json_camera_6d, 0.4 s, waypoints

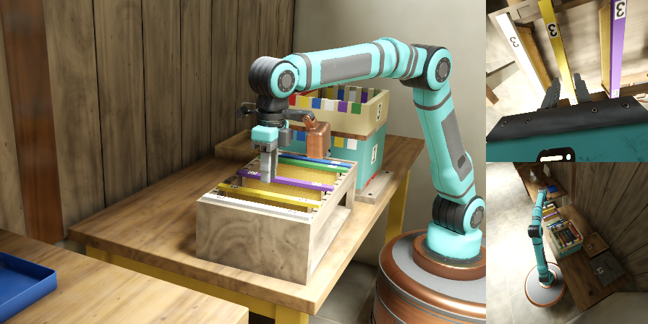R 59 30 1202, -3 95 32, 42 -28 86, 27. Camera 609, 3 -95 -32
{"arm": {"position": [0.059, 0.030, 1.202], "rotation": [-0.906, -0.158, 0.393, 0.423, -0.280, 0.862], "gripper": 0.027}}

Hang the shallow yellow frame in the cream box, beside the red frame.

{"arm": {"position": [0.057, 0.035, 1.199], "rotation": [-0.911, -0.154, 0.382, 0.411, -0.279, 0.868], "gripper": 0.027}}
